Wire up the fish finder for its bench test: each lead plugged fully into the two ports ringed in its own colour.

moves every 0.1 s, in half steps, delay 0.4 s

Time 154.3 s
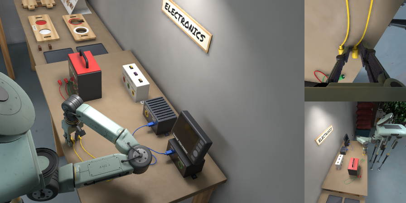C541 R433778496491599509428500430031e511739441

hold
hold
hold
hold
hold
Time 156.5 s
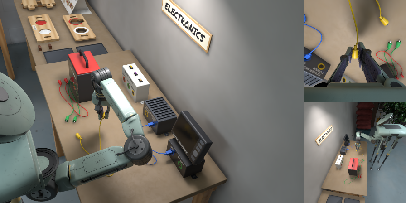C541 R471752517503599511404500527016e509713432

R570548537502536498500
R555546529500518498500
R541542524500508498500
R523530515
hold
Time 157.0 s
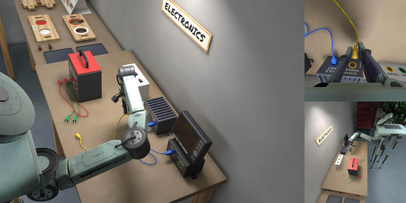C541 R499761532508599505446500584016e507713440

R500500500
hold
R502500500
R508500504
R514500509502500502500
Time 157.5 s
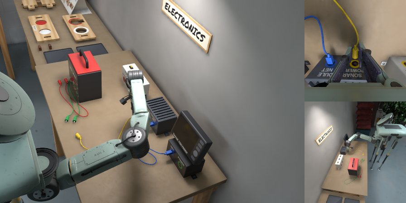C541 R508769537510599505454500589016e507717444

R520500511
R522500511
R522500511
R520500509
R518498509
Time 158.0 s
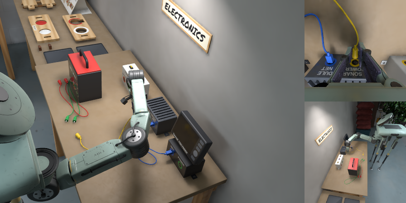C541 R510769538510599505454500589016e507718445

R518498509
R520500509
R520500509502500496500
hold
hold
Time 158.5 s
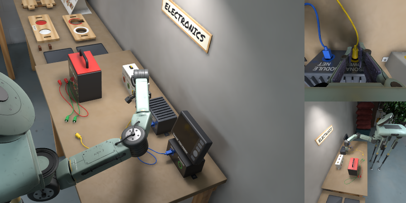C541 R514769540508600505454499589015e506719447

R508500502502500498500
R500500500502500500510
R498500498
R498500498500500500500
hold
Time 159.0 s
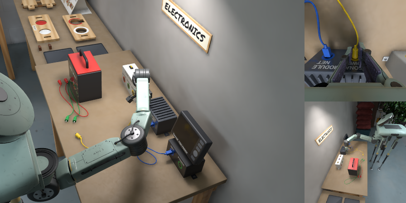C541 R515769541508600504453500588015e506719449

R498496500
R492472498502500498500
R482446491502498496524
R461434480502486496500
R441448469500470498500
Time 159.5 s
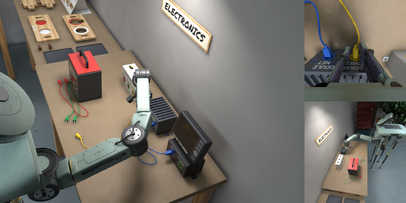C541 R515769540507600504453500588026e506719448

R420472458500452500500
R406492450500438500500
R393502443500428500500
R381504436500420500500
R377504434498416502500
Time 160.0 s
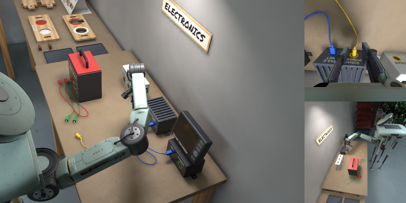C541 R507758537509599507445499583041e506713444

R377506434498416502500
R379510436498418502500
R377514436500418502500
R379522436500420502500
R385526441498424502500
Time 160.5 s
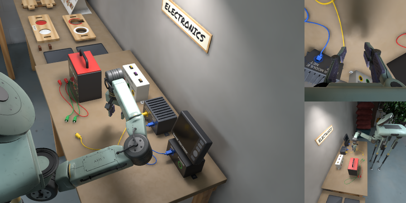C541 R480757522505599512406500534050e510714432

R402526449498434502500
R426520461498450502500
R459512478500472504500
hold
hold
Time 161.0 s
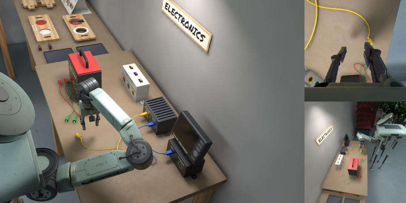C541 R450761505496599512406501466050e511720432

hold
R498520504498498500479
R496540506498496500500
R496552508500494500500
R498550506500494500500
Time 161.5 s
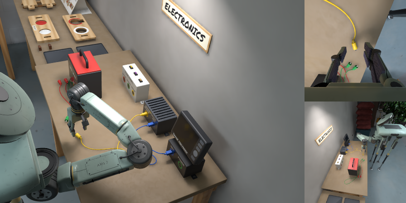C541 R440763500492599511417500445050e511723435

R498546506
R498540504500496498500
R498524502
hold
R500500502
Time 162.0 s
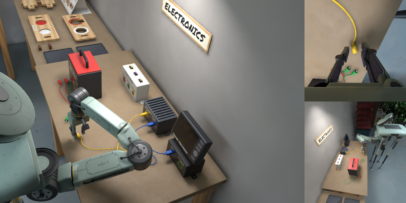C541 R439773501492599510419499442030e512728437

R502500502500500500471
hold
R500500500
hold
hold
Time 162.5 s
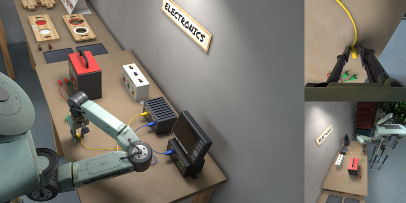C541 R439778502493599510420500440029e512730438

hold
hold
hold
R502468500500502500500
R506436504500506500500
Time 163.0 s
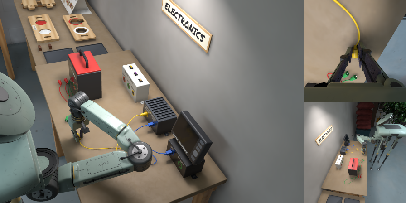C541 R439778502493599510420500440016e512730438

R521412513500520500500
R543412526500536500500
R568426541500556500500
R588444554500574500500
R605460565500590500500
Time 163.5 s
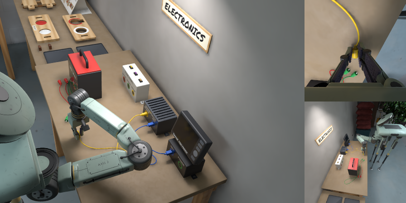C541 R440772502493599510419500442016e511727438

R609476569500594498500
R617488571500600498500
R619496574500602498500
R619500574500602498500
R615502571500598498500
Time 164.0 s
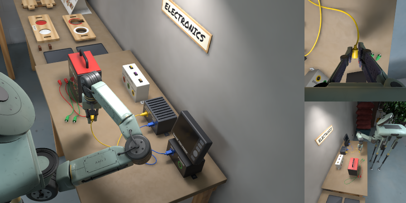C541 R457755513498599512400499491016e510715435

R595502558500582498500
R570502543502560498500
R539502524502534496500
R514502509
R502502502500502498500
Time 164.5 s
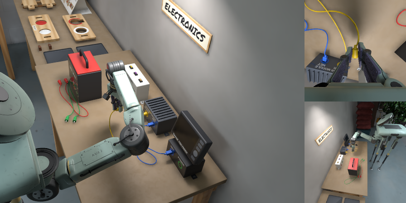C541 R487753532507600507430500571016e505708442

hold
hold
hold
B500504500
B500511500
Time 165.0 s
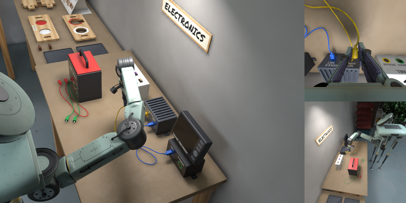C541 R496753538510599505453500588016e503708447

B500520500
B500527499
B499533499
B499538499
B499541500
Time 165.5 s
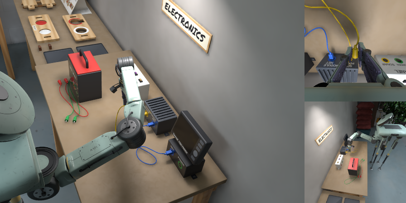C541 R495753540510599505453500588016e502708448

B500541499
B500539499
R500498498 B500537499
B500532500
B500526500
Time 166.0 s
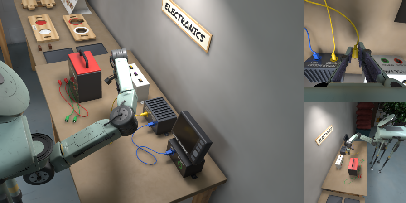C541 R487753556510599505453500588016e494708463

B500519500
B500511500
hold
hold
hold
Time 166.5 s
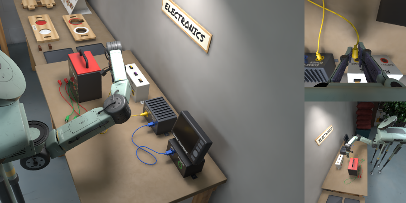C541 R480753571510599505453500588016e486708479

hold
hold
R504526504
R512550507
R523562513
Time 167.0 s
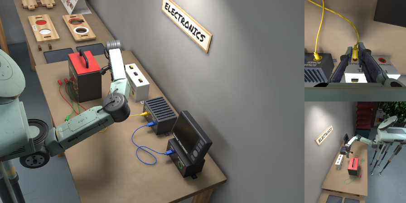C541 R479753572510599505453500588016e485708481

R531552517500500502500
R535546520
R533540518
R524526511
hold
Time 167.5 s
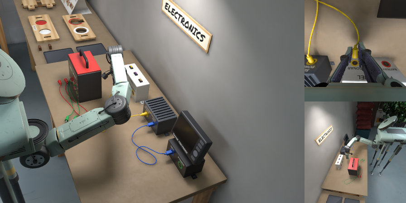C541 R482762574510599505453500588016e486712482

hold
hold
hold
hold
hold
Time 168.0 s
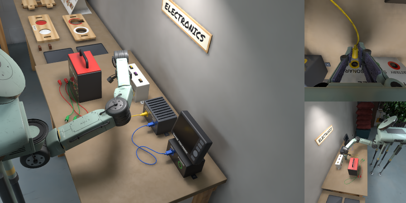C541 R488769577509599505453500588016e487717484

R500498500
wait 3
R510500504500502500500
R520500509
R524500511500502500500
R522500511
R520500511
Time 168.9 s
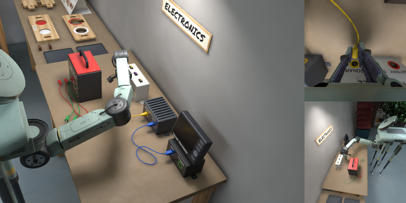C541 R488769577509599505453500588016e487717484

R520500509
R520498507
R520498507
R522498509
R524500511
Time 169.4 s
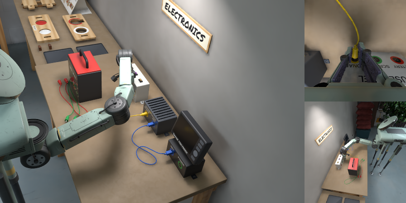C541 R493769580509600504454500589016e486718487

R518500507
hold
hold
R508500502502502496500
R500500500500500500510
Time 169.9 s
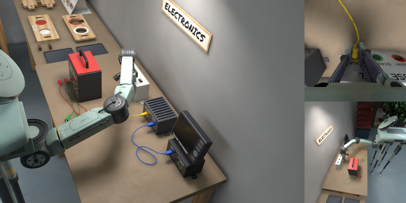C541 R495769581507600503454500589015e485718489

R498500498
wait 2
R498496500
R494474498502502496500
R484448491504506496500
R471434477504520496500
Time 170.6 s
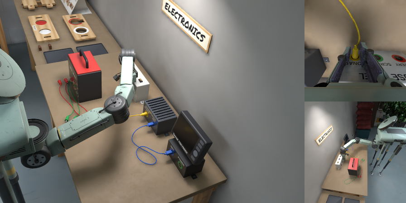C541 R495769581507600503454500589026e485718489

R456440464502536500524
R440458447500558502500
R429476435500574502500
R418488422502590502500
R410490418502596502500e508478448
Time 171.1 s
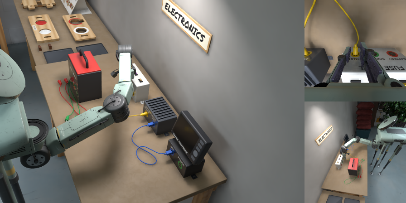C541 R492760579510599505459499591026e485713486

R400490415502596500500e504478456
R397494423500586500500e503488474
R391498429498582498500e498490490
R389504435496578500500e498500508
R385514443494582500500e493500520
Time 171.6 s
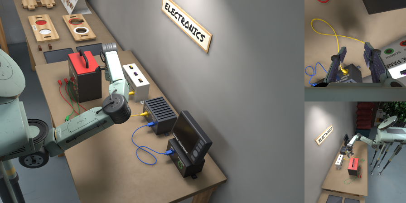C541 R473753561511599500525497597050e486704474

R384524453496588502500e495506530
R384536463498592504500e494512536
R383542471498594506500e498526542
R403540478498580506500e496522536
R429530485500560506500e501522524
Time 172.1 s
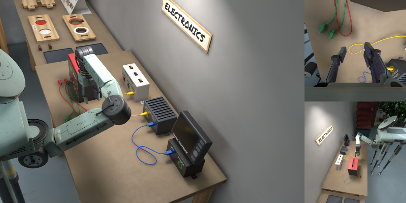C541 R446754543510599492583496556050e486701471

R460516492500534504500e503516512
R484506497
hold
hold
R498512502502494500481
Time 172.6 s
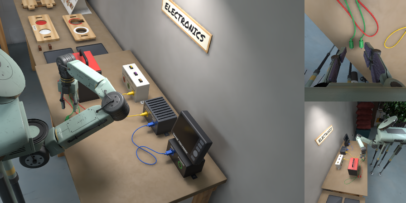C541 R421762536500599487599499488050e485705479

R498526502502490500500
R498536502500486500500
R498534502500486502500
R498534502500488502500
R498536500500490500500
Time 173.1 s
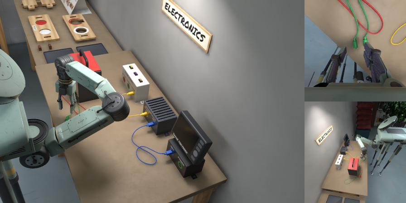C541 R419764535498599487599500483050e485706480

R500538498
R498536496
R500524496
hold
hold
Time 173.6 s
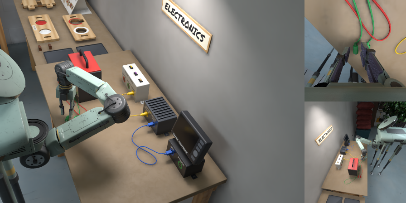C541 R418773536499599487600500494031e486711483

R500500500500500500469
hold
hold
hold
hold
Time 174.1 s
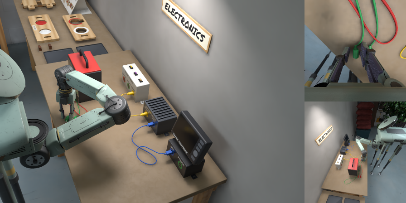C541 R418778535499599487600500495031e486713483

hold
hold
hold
hold
hold
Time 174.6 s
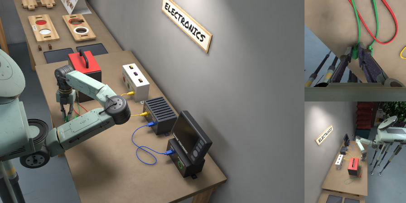C541 R418778535499599487600500495016e486713483

R502470500
R506440500500496500500
R522420495500488500500
R543420490500478500500
R571436483502464500500e520506451
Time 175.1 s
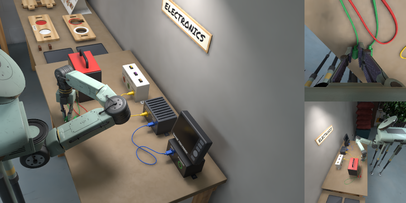C541 R418778535499599487600500495015e486713483

R593452478502452498500
R611466471502442498500e530522421
R618470465500440498500e520502407
R620474453500442498500e511484386
R615478441500448498500e506484380
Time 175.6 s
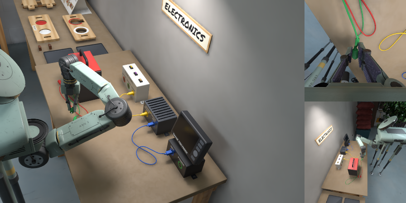C541 R429759533501599489599500514015e488709476

R607484427500456498500e496484370
R598490416498464500500e486486369
R590496406498470500500e478494369
R585498402496476500500e470498372
R581500400496478498500e463502382
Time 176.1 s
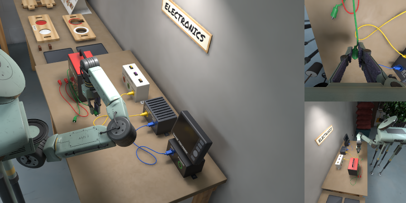C541 R458753522507599492581499559015e493710450

R581500400496478498500e453498388
R583498398498478500500e449504394
R583500400496478500500e444500405
R585502402496476500500e446502417
R586504406498470498500e451512430
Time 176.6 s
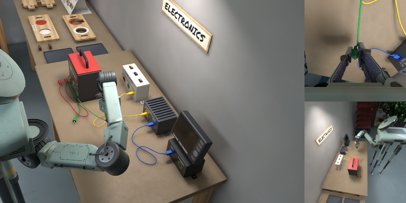C541 R481752498509599493565500576015e487709417

R592508412498456498500e455514438
R600514419498442500500e468526452
R607520429498426500500e478522467
R609528441500414500500e491530478
R610532451500408500500e506540490
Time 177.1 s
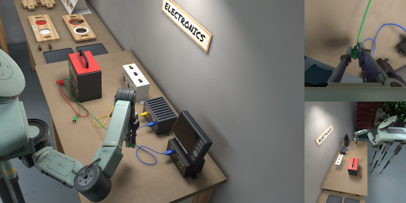C541 R503752473511599494545500589015e474711393

R602536465502418500500
R585540482500438498500
R568540499500460498500
R554540510498478498500
R541538516500490498500
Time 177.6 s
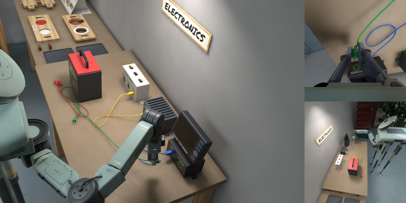C541 R530759456511599502478500598015e470718385

R523526513500496498500
R510508508
hold
hold
R512500509500498502500
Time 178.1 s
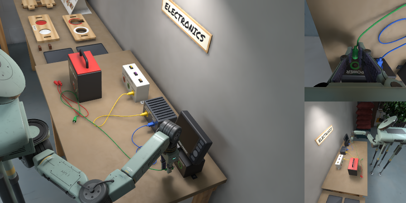C541 R545769456510599505454500589015e477727390

R525500513500496502500
R529500515
R525500513
R522498511
R520498509
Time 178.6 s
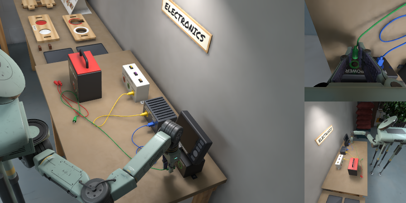C541 R547769458510599505453500588015e478727391

R518500511
R520500511
R523500513
R525500513
R520500511
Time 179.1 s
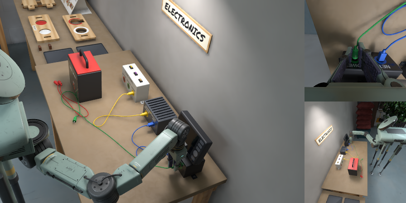C541 R552769460508600505452500588015e482727397

hold
hold
R508500504502500496500
R498500500500500500511
R496500500
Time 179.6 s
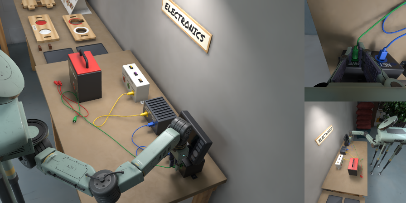C541 R554769461507600504452500588015e484726400

hold
hold
R498496498
R494472496502502496500
R486446493504506492524
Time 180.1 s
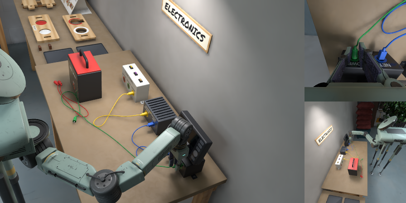C541 R553769461506600503452500588023e484726400

R476436495502526494500
R466444496500552498500
R462468502500576502500
R458490502500592502500
R458502502500598502500
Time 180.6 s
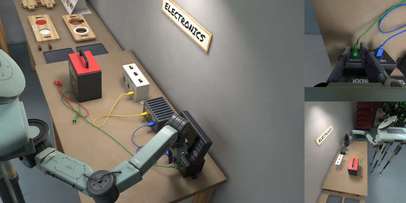C541 R552762460510599505455500589028e482724398

R456502504500604502500
R456502504502606502500
R456502504502604502500
R456504504502606500500
R456502506502606500500
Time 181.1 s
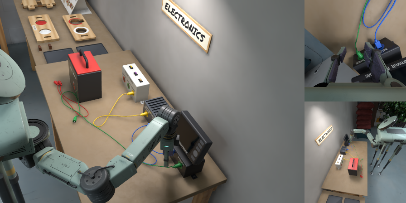C541 R541756460510599497526500597050e478716395

R454504506502604500500
R456506504502600502500
R464506502502584502500
R474504503502566500500
R486502501500536500500
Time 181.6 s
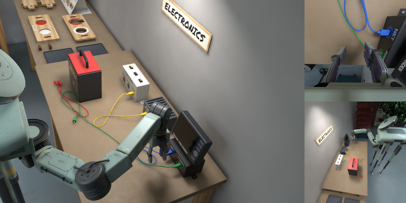C541 R530757461504600492592499538050e474709394

hold
hold
hold
hold
B499502500
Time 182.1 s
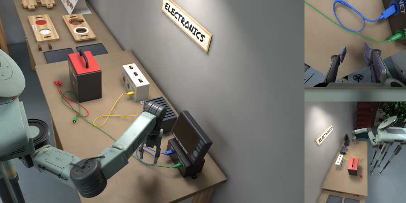C541 R523758462499600491599499483050e471704394

B498506500
B497511500
B495516500
B493520500
B492525500
B491529500
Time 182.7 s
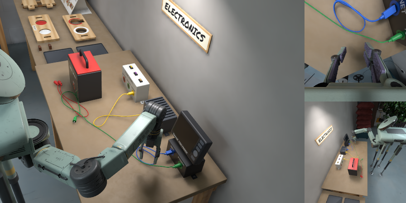C541 R522758462499600492599500484050e471704394

B490532500
B489535500
B488538500
B487541500
B487543500
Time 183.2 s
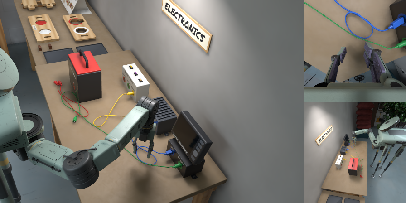C541 R515758471499600492599500484050e463704402

B486545500
B486545500
B485546500
B485547500
B485547500
